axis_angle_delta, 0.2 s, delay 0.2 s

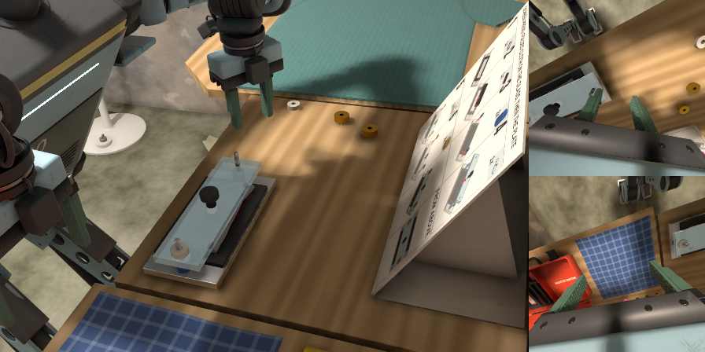R 359 -261 192, 0 0 -100, 0 100 0, 110. L 367 208 112, 0 -1 -100, 54 84 -1, 49. Camera 799 -549 635, -39 70 -60, 90 42 -9

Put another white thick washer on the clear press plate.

right position: 0.0 0.0 0.0
left position: -0.8 8.8 -1.3; rotation: 0.03 0.02 1.00 8.0; gripper: 4.4
